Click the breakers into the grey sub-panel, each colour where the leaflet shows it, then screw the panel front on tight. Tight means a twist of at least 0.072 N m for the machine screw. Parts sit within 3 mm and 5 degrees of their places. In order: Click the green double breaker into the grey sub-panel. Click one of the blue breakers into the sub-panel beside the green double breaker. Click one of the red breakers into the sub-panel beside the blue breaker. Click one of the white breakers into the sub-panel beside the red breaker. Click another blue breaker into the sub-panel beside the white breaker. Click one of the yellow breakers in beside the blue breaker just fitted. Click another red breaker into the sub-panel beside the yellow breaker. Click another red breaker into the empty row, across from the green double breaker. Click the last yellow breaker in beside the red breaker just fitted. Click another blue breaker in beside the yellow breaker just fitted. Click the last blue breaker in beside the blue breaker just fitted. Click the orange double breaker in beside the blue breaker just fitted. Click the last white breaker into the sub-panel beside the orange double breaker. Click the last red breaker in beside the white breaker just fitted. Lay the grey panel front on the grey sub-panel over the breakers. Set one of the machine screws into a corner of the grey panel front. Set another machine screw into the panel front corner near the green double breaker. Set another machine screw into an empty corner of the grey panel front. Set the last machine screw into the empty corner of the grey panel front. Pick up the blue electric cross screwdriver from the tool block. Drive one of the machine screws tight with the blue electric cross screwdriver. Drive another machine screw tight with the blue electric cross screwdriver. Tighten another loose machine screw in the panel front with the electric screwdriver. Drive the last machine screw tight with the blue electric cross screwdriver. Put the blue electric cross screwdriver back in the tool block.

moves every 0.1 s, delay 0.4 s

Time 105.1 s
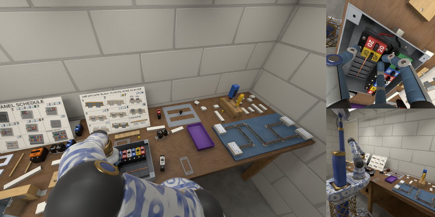C542 R436664321497600504475495597040t500440647i510506647m490506647e473553262

hold
hold
hold
R500499500501500500500
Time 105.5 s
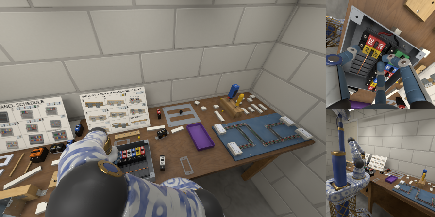C542 R436659321496600504475495597040t500440647i510506647m490506647e475552261

R499494502502501501500
R497486505503504503500
R494476508504508505500
R492466511506511508500
R492456513507514511500e526483492
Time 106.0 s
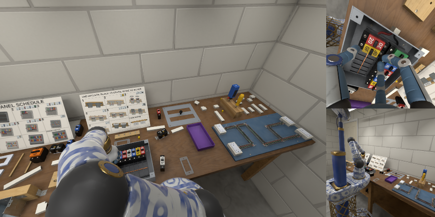C542 R436659321496600505475494597040t500440647i510506647m490506647e476551260

R493448516507518514500e532480493
R496443518505521517500e536480494
R500440520503524520500e541481497
R505440523500527522500e545481503
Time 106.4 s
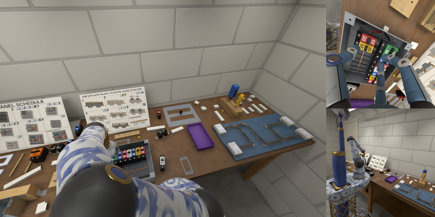C542 R433647325488598513489485598040t500440647i510506647m490506647e484546257

R511444527496529523500e546482511
R517453532492531524500e547485519
R521466536487533524500e545489527
R524482539483534523500e540493536
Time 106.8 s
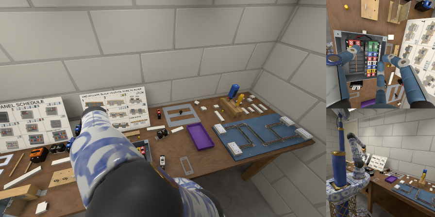C542 R431622334469591526526482595040t500440647i510506647m490506647e501538257

R522496541483526517500
R514502538490504506500e524502552
R506504537500482497500e513508554
R502515534504471491500e500513555
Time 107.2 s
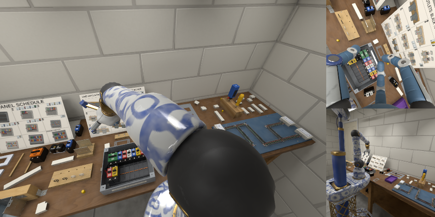C542 R438603348452582532568512572040t500440647i510506647m490506647e520533268

R503528533505470488500e490517553
R503540530505470485500e481520549
R503547525505471483500e473523543
R503549521504472483500e467524535
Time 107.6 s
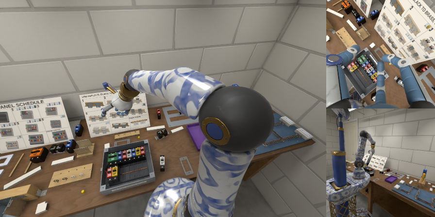C542 R443605364447582521565523572040t500440647i510506647m490506647e526536291

R503548516503473482500e464525528
R503544512503475482500e463524520
R503538509503477483500e465522513
R503530506503480485500e469519508
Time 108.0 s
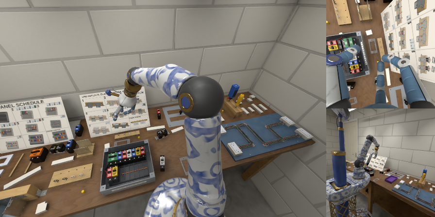C542 R445623375461592505530507595040t500440647i510506647m490506647e515546310

R502523505503484487500e473516504
R502517503502487489500e478513502
R501511502501491492500e484509501
R501506501501495496500e491505500
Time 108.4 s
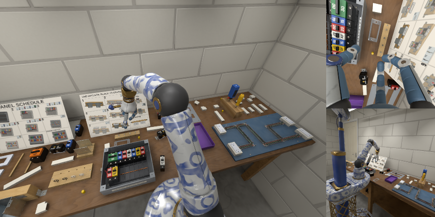C542 R447642380485599498494501600040t500440647i510506647m490506647e500556318

hold
hold
R500499500500500500500
hold
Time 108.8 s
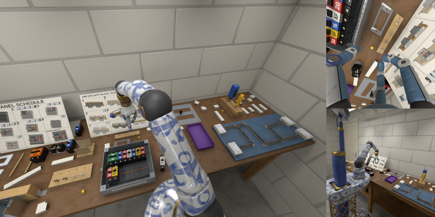C542 R448649381500600499477501597040t500440647i510506647m490506647e493560318

hold
B500503500
B501509500
B501516500
B502522500
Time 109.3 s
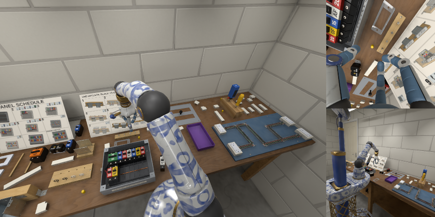C542 R448649381500600499476501597040t500440647i510506647m490506647e493560318

B502527500
B502532500
B503538500
B503543500
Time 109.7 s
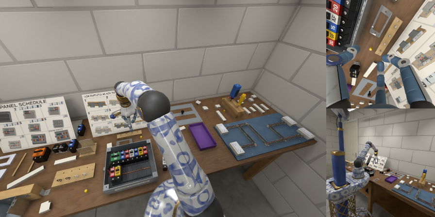C542 R448649381500600499476500597040t500440647i510506647m490506647e493560318

B503547500
B504550500
B504552501
B504553501
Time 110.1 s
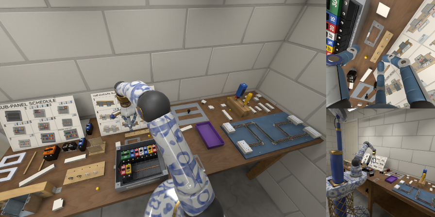C542 R448649381500600499476500597040t500440647i510506647m490506647e493560318

B504555500
B504555500
B504555500
B504553500
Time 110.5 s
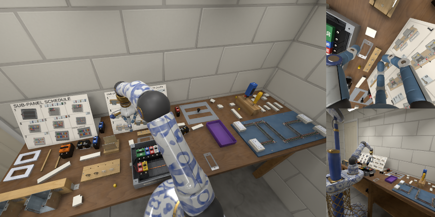C542 R448649381500600499476500597040t500440647i510506647m490506647e493560318

B504550500
B504547500
B503544500
B503540500
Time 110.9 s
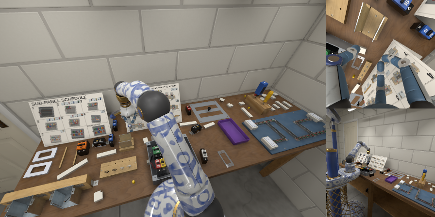C542 R448649381500600499476500597040t500440647i510506647m490506647e493560318

B503536501
B502530500
B502524500
B501518500
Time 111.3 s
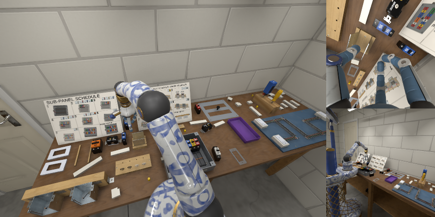C542 R448649381500600500476500597040t500440647i510506647m490506647e493560319

B501511500
B500505500
hold
hold
